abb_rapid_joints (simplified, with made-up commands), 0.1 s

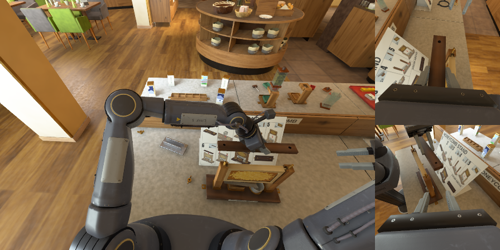R joints 41 26 -30 70 39 106 42, 346 -511 1114, 28 71 -65, 93 -36 0, 42. L joints -14 62 53 85 133 -36 -14, 401 -273 1088, 0 -71 -71, -100 -1 1, 39. Torso joints 572. Base. Camera 51 2 1584, 66 4 -75, 6 -100 0
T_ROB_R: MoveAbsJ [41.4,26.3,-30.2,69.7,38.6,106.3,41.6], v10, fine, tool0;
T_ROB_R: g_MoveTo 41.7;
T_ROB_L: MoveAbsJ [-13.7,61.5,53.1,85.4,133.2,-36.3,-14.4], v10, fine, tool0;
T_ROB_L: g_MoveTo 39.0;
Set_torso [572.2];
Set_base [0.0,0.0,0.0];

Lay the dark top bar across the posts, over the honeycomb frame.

T_ROB_L: MoveAbsJ [-13.8,61.4,53.0,85.5,133.2,-36.2,-14.2], v10, fine, tool0;
T_ROB_L: g_MoveTo 29.3;
